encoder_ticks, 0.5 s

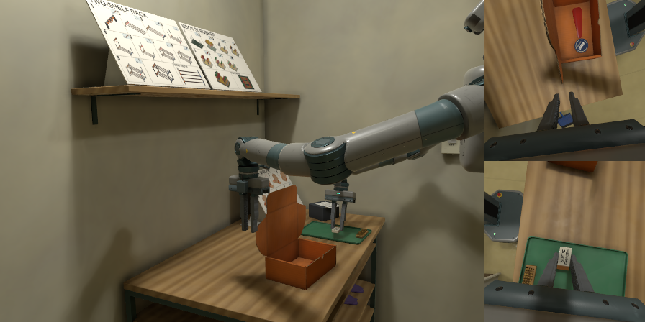R joints 46 51 -68 85 78 -66 -57, 590 -341 871, 2 26 -97, 100 -9 0, 29. L joints 67 31 -67 70 68 -93 -65, 729 273 1029, 0 0 -100, -99 17 0, 24. Torso joints 904. Base. Camera 188 1375 1412, 45 -88 -13, -89 -45 -2
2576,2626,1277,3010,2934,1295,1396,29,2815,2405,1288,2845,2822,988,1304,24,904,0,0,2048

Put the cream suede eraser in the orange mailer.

2601,2661,1285,3153,2883,1270,1684,23,2815,2405,1288,2845,2822,989,1304,24,904,0,0,2048
